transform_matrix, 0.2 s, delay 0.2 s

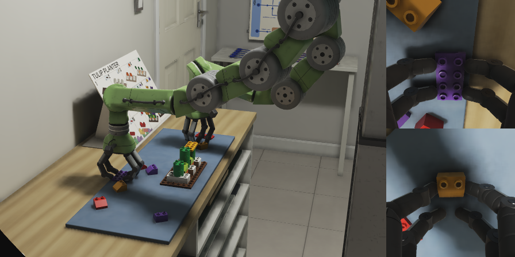R 454 -251 31, 0 0 -100, 57 82 0, 28, tips 18 -21 148, 18 23 148, -18 13 147, -18 -14 146. L 610 67 9, 0 0 -100, 100 -1 0, 28, tips 19 21 130, 18 -23 130, -18 -23 130, -18 22 130. Base. Camera -14 1462 724, 26 -90 -34, -96 -28 1
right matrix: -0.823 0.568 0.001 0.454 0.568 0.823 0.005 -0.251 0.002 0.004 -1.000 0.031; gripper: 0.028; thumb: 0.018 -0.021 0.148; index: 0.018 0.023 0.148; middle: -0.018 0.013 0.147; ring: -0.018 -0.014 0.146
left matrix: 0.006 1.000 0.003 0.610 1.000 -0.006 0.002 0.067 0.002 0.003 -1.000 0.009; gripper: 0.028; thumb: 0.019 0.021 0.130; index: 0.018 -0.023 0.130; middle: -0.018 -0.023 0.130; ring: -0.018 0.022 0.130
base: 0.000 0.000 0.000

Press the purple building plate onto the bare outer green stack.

right matrix: -0.823 0.568 -0.001 0.454 0.568 0.823 0.004 -0.250 0.003 0.003 -1.000 0.049; gripper: 0.011; thumb: 0.018 0.003 0.137; index: 0.018 -0.012 0.131; middle: -0.018 -0.010 0.133; ring: -0.018 0.010 0.133
left matrix: 0.007 1.000 0.002 0.610 1.000 -0.007 0.002 0.067 0.002 0.002 -1.000 0.007; gripper: 0.011; thumb: 0.019 0.012 0.124; index: 0.018 -0.006 0.121; middle: -0.018 -0.005 0.121; ring: -0.018 0.005 0.121
